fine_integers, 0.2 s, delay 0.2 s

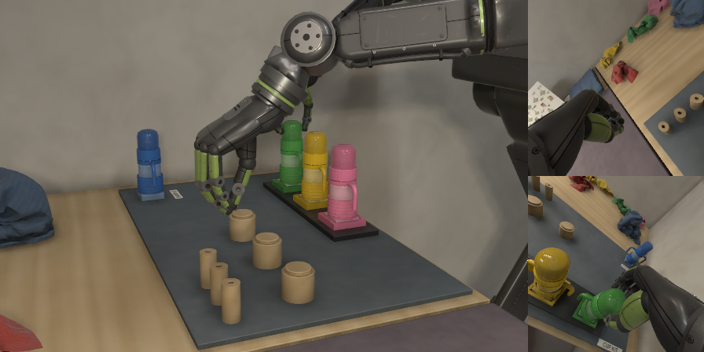R 328 -414 169, -1 1 -100, 100 -1 -1, 46, tips 14 15 124, 22 76 126, 3 76 126, -13 69 121, -28 71 109. L 676 180 217, 0 -1 -100, -98 18 0, 0, tips 15 -41 124, 21 -51 126, 4 -50 125, -13 -51 122, -28 -53 110. Base. Camera 903 904 470, -34 -90 -28, -93 36 -1
32752,-41422,16907,-22193,-22054,-73,4597,1427,1513,12424,2196,7613,12556,271,7607,12577,-1280,6882,12120,-2790,7087,10926,67603,17996,21671,20092,-24027,66,0,1483,-4090,12435,2121,-5105,12578,385,-4961,12479,-1253,-5119,12196,-2789,-5251,10953,0,0,0

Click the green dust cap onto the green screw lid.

34363,-41573,21847,-21488,-22830,-16,8161,1518,-209,12436,2094,9495,12564,374,9496,12580,-1280,9482,12120,-2806,9595,10665,67581,18023,21665,20092,-24026,67,0,1493,-4475,12335,2043,-4786,12480,392,-4883,12470,-1254,-5112,12196,-2781,-5247,10953,-7,-3,2
